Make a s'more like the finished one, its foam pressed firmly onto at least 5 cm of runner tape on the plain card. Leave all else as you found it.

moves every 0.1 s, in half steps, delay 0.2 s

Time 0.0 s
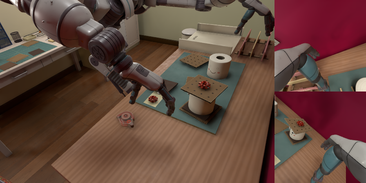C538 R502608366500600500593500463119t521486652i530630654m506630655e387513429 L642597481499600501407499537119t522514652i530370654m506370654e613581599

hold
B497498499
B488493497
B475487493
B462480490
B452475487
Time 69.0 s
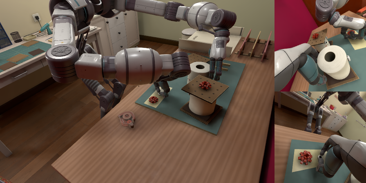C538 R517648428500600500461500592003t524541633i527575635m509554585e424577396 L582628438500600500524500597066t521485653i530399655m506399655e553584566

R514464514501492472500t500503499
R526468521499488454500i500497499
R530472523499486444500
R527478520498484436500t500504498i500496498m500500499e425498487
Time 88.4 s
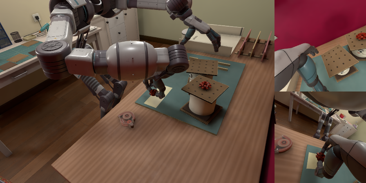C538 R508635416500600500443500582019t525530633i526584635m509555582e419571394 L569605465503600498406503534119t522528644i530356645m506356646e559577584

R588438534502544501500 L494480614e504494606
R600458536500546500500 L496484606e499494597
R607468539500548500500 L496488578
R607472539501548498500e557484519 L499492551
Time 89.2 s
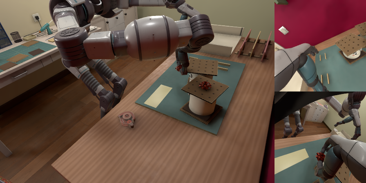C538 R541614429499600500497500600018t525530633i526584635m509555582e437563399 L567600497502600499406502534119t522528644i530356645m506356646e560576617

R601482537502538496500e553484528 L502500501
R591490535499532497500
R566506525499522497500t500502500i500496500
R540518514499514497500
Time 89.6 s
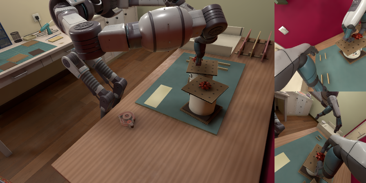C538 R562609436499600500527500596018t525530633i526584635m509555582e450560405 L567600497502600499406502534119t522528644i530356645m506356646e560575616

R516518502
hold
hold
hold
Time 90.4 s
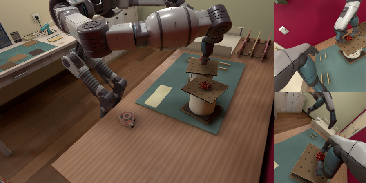C538 R572611440500600500537500593017t525531633i525583636m509555582e456561408 L567600497502600499406502534119t522528644i530356645m506356646e560575617

R496526500
R497524501
R500520500
hold
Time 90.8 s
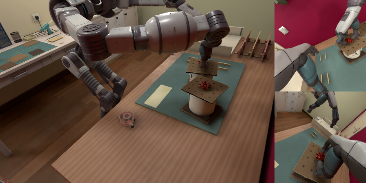C538 R571616440500600500537500593017t525531633i525583636m509555582e455563408 L567600497502600499406502534119t522528644i530356645m506356646e560575617

R500504500
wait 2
R500502500i500499500
Rt500500501i500499500
Rt500499500i500499500
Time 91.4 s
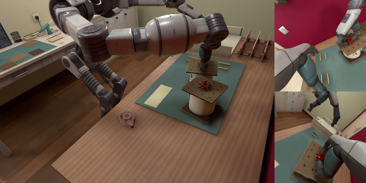C538 R571618440500600500537500593017t525531633i526583636m509555582e455565408 L567600497502600499406502534119t522528644i530356645m506356646e560575617

R502502501i500500499
Rt500498500i500501500
Rt500498500
Rt500494500i499505500m500500501
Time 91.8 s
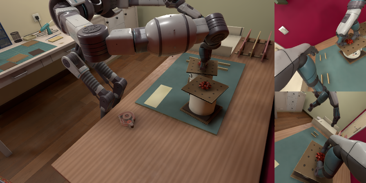C538 R571618440500600500537500593019t525530633i525584636m509555582e455564408 L566600497502600499406502534119t522528644i530356645m506356646e560575617

R500498500t497491504i498511500m500499505
R500486500t499493504i499512500m500500507e496486498
R499470497t500498501i499509500m500500507
R492460482t501501498i500501500m500500505
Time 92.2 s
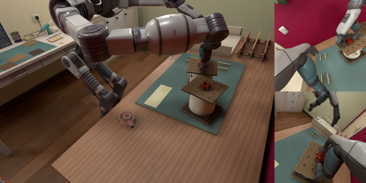C538 R571618440500600500537500593030t523522635i524592636m509554586e455564408 L567600497502600499406502534119t522528644i530356645m506356646e560575617

R486464466t500502497i500497500
R484486459i500496500m500500502
R487508464
R492522477
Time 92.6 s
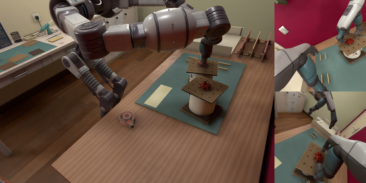C538 R569611436500600500537500593031t524523634i524595636m509554592e453561407 L567600497502600499406502534119t522528644i530356645m506356646e560575617

R497520490e494502498
R500520500
Ri500500502
hold
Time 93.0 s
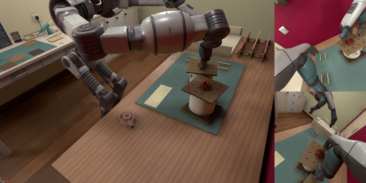C538 R568613433500600501537499593030t524523634i525593634m509554593e451562406 L566599497502600499406502534119t522528644i530356645m506356646e560575617

Ri499501503
Ri499501504
hold
Ri499502504
R500512496
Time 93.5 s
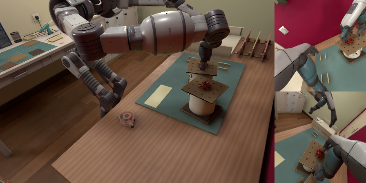C538 R568613433500600501538499593029t524523634i525592634m509554593e451562406 L566599497502600499406502534119t522528644i530356645m506356646e560575617

R501502498i499503504
R493486497i499503503
R478466495497502501500i499503502
R453454489498508499500i500502500
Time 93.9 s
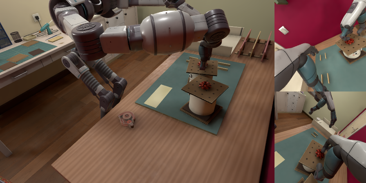C538 R567612433500600501537499593030t524523634i524592637m509554593e451562406 L566600497502600499406502534119t522528644i530356645m506356646e560576617

R425456482498516499500i500499498e411476459
R405470479500522500500e387480454
R400478476500524500500e379484457
R405484479502524501500
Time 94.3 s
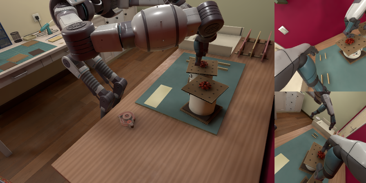C538 R559605431500600499542501591031t524523634i524594638m509554593e442558401 L567600497502600499406502534119t522528644i530356645m506356646e560575617

R415486480502520501500i500500499
R433488485502516501500
R453492489502510501500
R474496494
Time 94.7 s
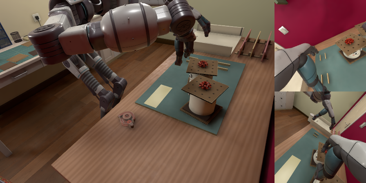C538 R540601426500600499556500583030t524523634i524593636m509554593e419556394 L566600497502600499406502534119t522528644i530356645m506356646e560575617

R491498496
hold
hold
R500500500
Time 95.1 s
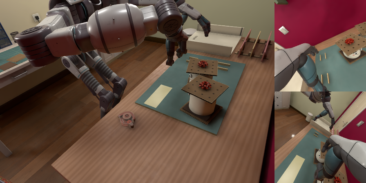C538 R534600425500600500560500580030t524523634i524593636m509554593e411556392 L566600497502600499406502534119t522528644i530356645m506356646e560575617

hold
hold
hold
hold
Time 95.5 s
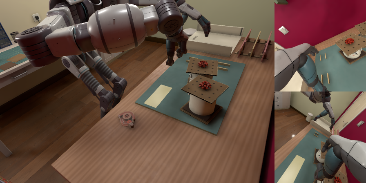C538 R534600425500600500560500580030t524523634i524593636m509554593e411556392 L567600497502600499406502534119t522528644i530356645m506356646e560575617

hold
hold
hold
hold
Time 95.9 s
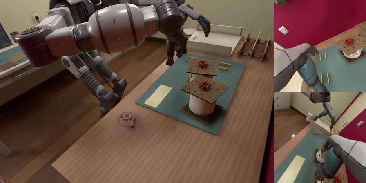C538 R534600425500600500560500580030t524523634i524593636m509554593e411556392 L567600497502600499406502534119t522528644i530356645m506356646e560575617

hold
hold
hold
hold
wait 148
done
